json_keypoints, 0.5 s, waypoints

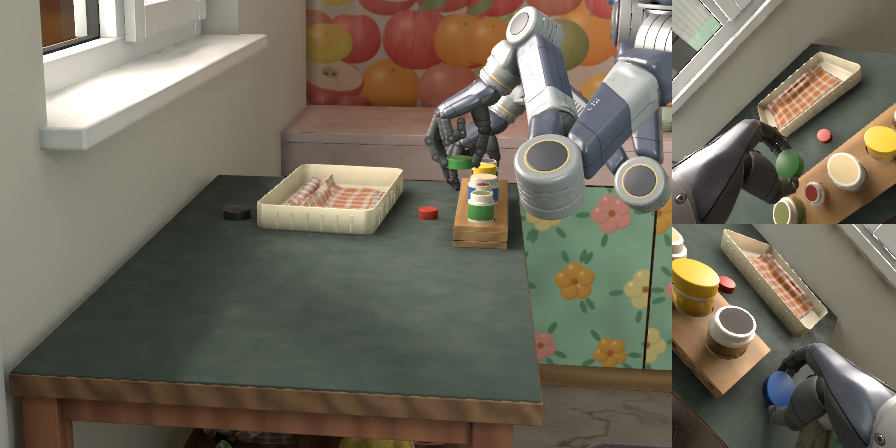R 380 -188 796, 0 0 -100, 97 24 0, 47, tips 15 14 124, 24 76 126, 6 76 126, -10 43 56, -22 41 51. L 400 104 902, 0 -1 -100, -99 12 0, 35, tips 15 -21 124, 24 -71 126, 6 -69 125, -10 -43 56, -22 -41 51. Base. Camera 368 1914 1278, 12 -96 -26, -99 -13 0
{"right": {"points": [379.5, -188.3, 916.0, 347.3, -196.5, 796.0, 412.2, -180.2, 796.1], "thumb": [15.0, 14.2, 124.3], "index": [23.6, 76.1, 125.6], "middle": [5.8, 76.2, 125.6], "ring": [-10.4, 42.8, 55.7], "little": [-21.9, 41.4, 50.8]}, "left": {"points": [399.9, 104.8, 1022.2, 372.8, 107.4, 902.2, 426.9, 100.8, 902.3], "thumb": [14.7, -20.7, 124.4], "index": [23.9, -71.1, 125.5], "middle": [5.6, -69.3, 125.0], "ring": [-10.5, -42.7, 56.1], "little": [-22.2, -41.4, 50.8]}, "base": [0.0, 0.0, 0.000]}

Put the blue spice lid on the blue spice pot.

{"right": {"points": [379.4, -188.1, 916.0, 354.4, -194.6, 795.9, 405.1, -181.8, 796.1], "thumb": [15.6, 25.7, 122.8], "index": [22.9, 70.8, 125.0], "middle": [5.8, 69.8, 124.3], "ring": [-10.6, 43.2, 55.5], "little": [-21.4, 41.4, 50.8]}, "left": {"points": [370.4, 155.3, 1013.7, 350.2, 153.1, 893.8, 389.7, 157.1, 893.7], "thumb": [18.4, -52.7, 114.3], "index": [21.8, -53.5, 120.8], "middle": [5.4, -55.2, 120.0], "ring": [-10.7, -42.9, 55.9], "little": [-21.7, -41.4, 51.2]}, "base": [0.0, 0.2, 0.000]}
